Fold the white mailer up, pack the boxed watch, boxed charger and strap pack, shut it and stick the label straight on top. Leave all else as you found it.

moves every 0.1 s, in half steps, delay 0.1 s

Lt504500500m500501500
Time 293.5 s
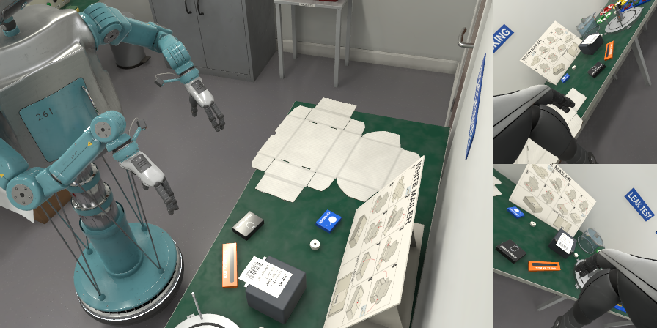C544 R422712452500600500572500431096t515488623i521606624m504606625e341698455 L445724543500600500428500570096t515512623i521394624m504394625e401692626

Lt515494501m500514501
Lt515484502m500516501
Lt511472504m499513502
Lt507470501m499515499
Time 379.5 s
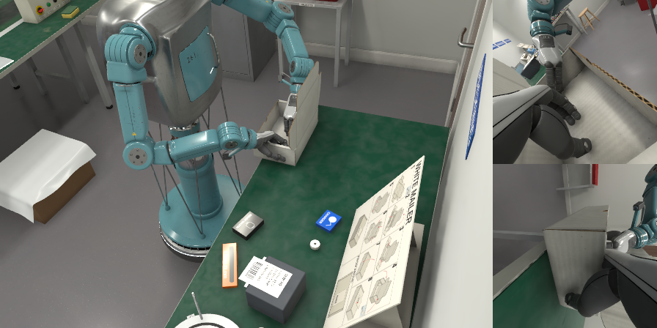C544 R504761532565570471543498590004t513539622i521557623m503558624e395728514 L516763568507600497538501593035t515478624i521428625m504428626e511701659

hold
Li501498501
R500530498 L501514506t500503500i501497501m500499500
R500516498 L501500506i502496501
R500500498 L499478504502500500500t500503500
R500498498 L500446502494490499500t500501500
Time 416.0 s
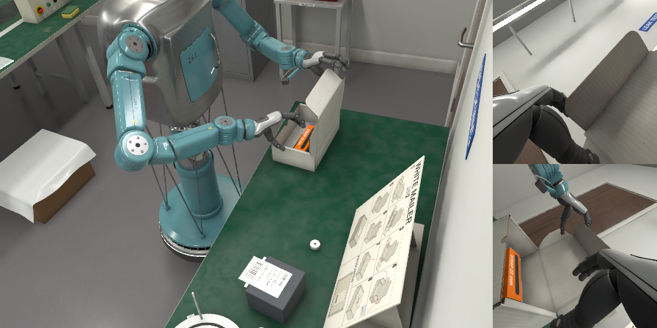C544 R512734527570571495564440548079t515500624i521593626m504594625e405694478 L555711573575540447485588545078t515499625i521407625m504406625e485721676

R508492481468482486500 L506510536521518473500
R506494481470482486500 L504514523523518476500
R506492481470482484500 L503518519523518476500
R508492481470482484500 L501520518523520476500
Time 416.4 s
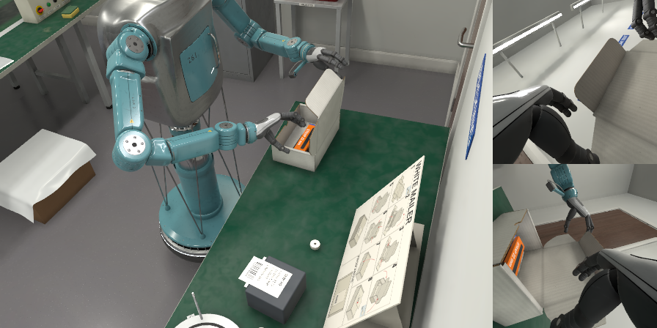C544 R513732523578562490551448569078t515500624i521593626m504594625e403694478 L556713580574535443508580559078t515499625i521407625m504406625e476726674

R508492481468480486500 L499520516523520476500
R508492481468480486500 L499516514521520473500
R508494481470482486500 L500516512521518473500
R506496481470482486500 L500516510523518476500
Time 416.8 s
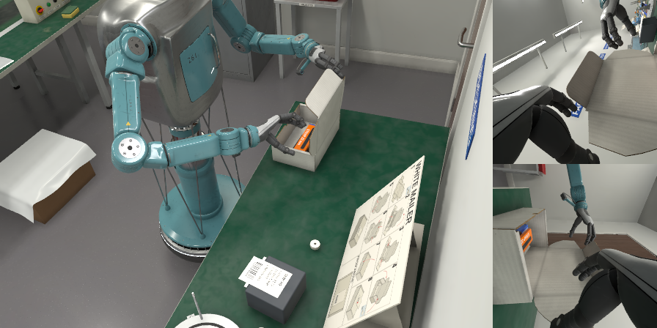C544 R515730519585551489535461585078t515500624i521593626m504594625e400699481 L556717583572531438531566568078t515499625i521407625m504406625e476726674

R505496485470482486500 L500516510523520476500
R506496487470482484500 L501514508523520476500
R511496486470482484500 L503512507521518475500
R516494481468482486500 L503514507523518476500
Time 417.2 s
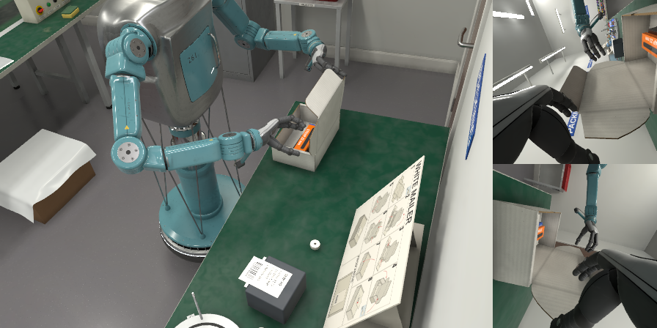C544 R517728515592539490519478596078t515500624i521593626m504594625e400704484 L556719585568528433551547572078t515499625i521407625m504406625e482723676

R530494483468482486500 L504516503523520476500
R541498485470482486500 L504518499523520476500
R534500492481488490500 L508522491521518475500
L511522484521518473500
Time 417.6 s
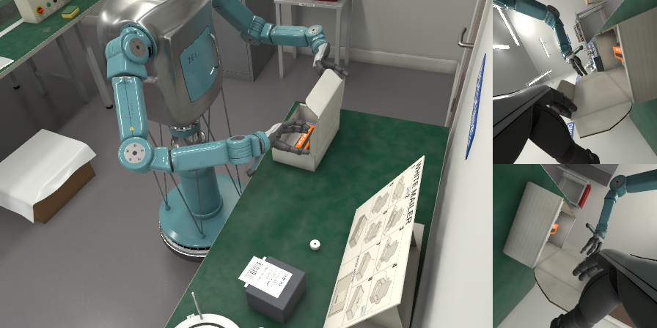C544 R522727513596529495506497600078t515500624i521593626m504594625e406705485 L557722585564527428566528570078t515499625i521407625m504406625e486720677

L513520476523520474500
L513518474523518476500
L509512483515512484500
hold
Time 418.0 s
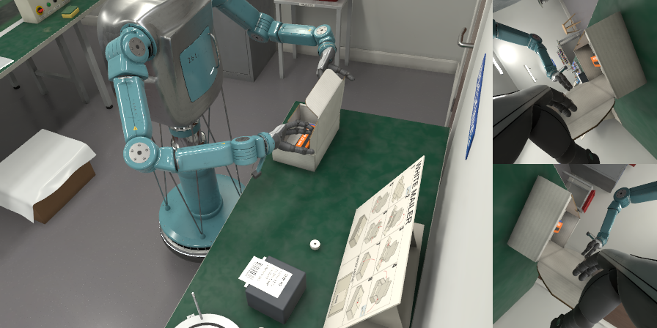C544 R524727512596527496504500600078t515500624i521593626m504594625e407705486 L559727580559527424579501561078t515499625i521407625m504406625e495715672

hold
L500500500
hold
R504500501t500505500i500496500m500495500 L503500496t500497500i500505500m500505500
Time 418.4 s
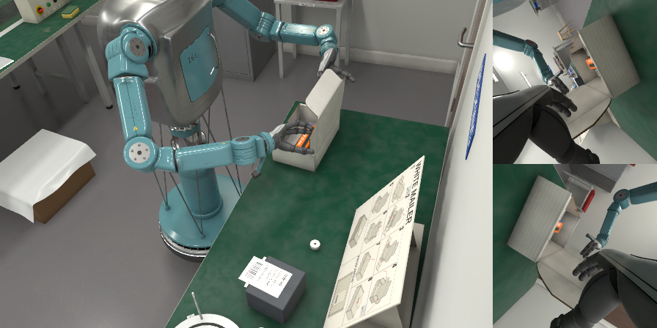C544 R524727512596527496505500600078t515500624i521593626m504594625e407705486 L559727580558528424580500561078t515499625i521407625m504406625e495715672

R509500504t500511500i500491500m500489500 L506500491t500491500i500511500m500510500
R515500505500502500500t500512500i500489500m500488500 L509500485t500490500i500512500m500512500
R520500502t500512500i500490500m500488500 L511500482t500491500i500512500m500512500
R518500503500506500500t500511500i500489500m500490500 L507500483500496500500t500491500i500506500m500511500
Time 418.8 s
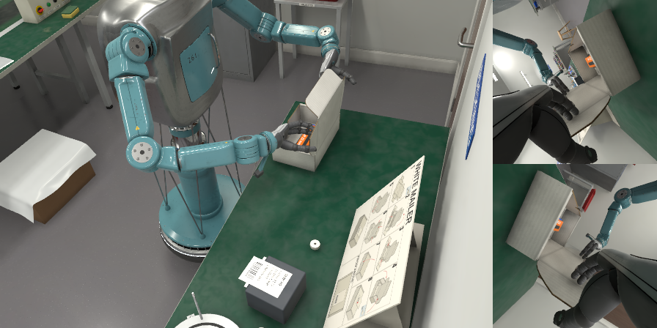C544 R527727513596527495505500600054t515512624i521582626m504581625e410706487 L561727577558528424580500561056t515490625i521420625m504418626e497715669

R506502511498516502500t500504500i500497500m500499500 L494500489500484500500t500491500i500505500m500499500
R495502515498524502500t501514498i500491499m500496499e489482482 L485502495500476500500t500501500i500501500m500500499
R491500515500522500500t502524495i500486497m500493498e489478480 L484500499500478500500t500496499i500507499m500504499
R493498517502516498500t502524494i500486497m500491498e493492493 L488500500500482500500t500495499i500508499m500507499
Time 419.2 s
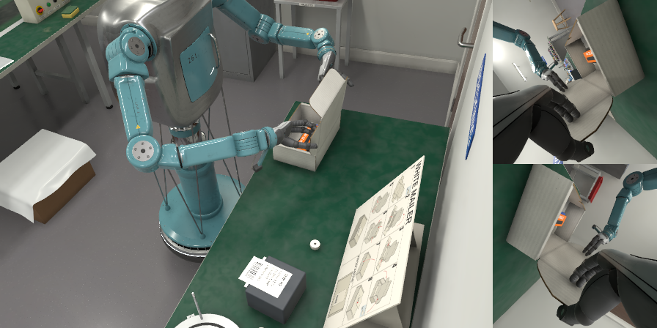C544 R527727515594528482519501598035t515524623i521570625m504577625e409702484 L559727576568528432571499571047t515485625i521425625m504422625e493717672

R495498515502514498500t501517496i500489497m501486497e489522514 L490500498500482500500t500492499m500506500
R497500518502518500500t500504500i500496500m500493500e483560546 L486500497500480500500t500491499i500506500m500505500
R497500518500526500500t500500501i500500501e482588578 L483500495500476500500t501490499i500505500m500505500
R498500512500532500500t500498502i500503502m500500502 L481502490500474500500t500498500i500494501m500498500
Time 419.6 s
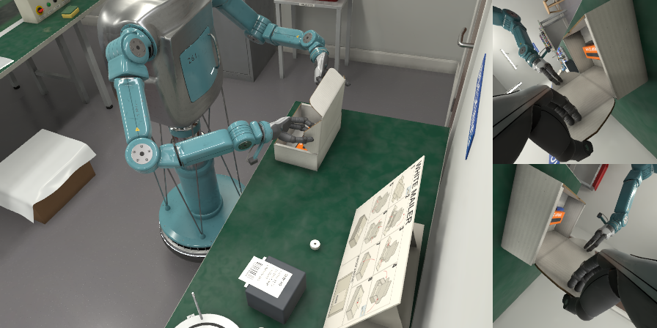C544 R526727518592527470531500595015t516534622i521562623m504566623e406712492 L558727576578528443559499581034t515480624i521434625m504429625e489719675

R498502510500532500500t499488503i500509502m500505502 L482500489498474500500
R499504504500522502500t499484502i500511501m500508501 L488500490498482502500
Rt499485501i500509501 Li500498500
Rt499491500m500504500 Lt500496500
